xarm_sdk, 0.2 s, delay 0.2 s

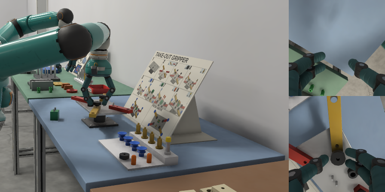R 468 -119 951, 0 1 -100, -95 31 0, 29, tips 0 -24 146, 12 23 147, -12 23 147. L 392 335 1005, 0 0 -100, -78 -63 0, 41, tips 0 30 145, 12 -29 146, -12 -29 146. Base. Camera 250 -1367 1217, 29 94 -19, 96 -29 5
right.set_servo_cartesian([467.5, -119.4, 950.7, 179.8, 0.5, -108.2])
right.set_gripper_position(199)
right.move_thumb(0.0, -23.6, 145.7)
right.move_index(11.5, 23.1, 147.2)
right.move_middle(-11.5, 22.8, 147.0)
left.set_servo_cartesian([391.7, 334.5, 1004.9, 179.9, 0.2, -51.2])
left.set_gripper_position(279)
left.move_thumb(0.0, 29.8, 145.3)
left.move_index(11.5, -28.8, 146.2)
left.move_middle(-11.5, -28.5, 146.4)
base.move(0.0, 0.0, 0.0)

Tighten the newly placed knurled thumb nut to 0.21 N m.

right.set_servo_cartesian([466.8, -118.5, 951.2, 180.1, 0.3, -54.2])
right.set_gripper_position(128)
right.move_thumb(0.0, -18.6, 145.7)
right.move_index(11.5, 17.1, 147.2)
right.move_middle(-11.5, 16.8, 147.0)
left.set_servo_cartesian([391.8, 334.6, 1004.8, 179.9, 0.2, -51.2])
left.set_gripper_position(278)
left.move_thumb(0.0, 29.3, 145.8)
left.move_index(11.5, -29.0, 146.2)
left.move_middle(-11.5, -27.9, 146.7)
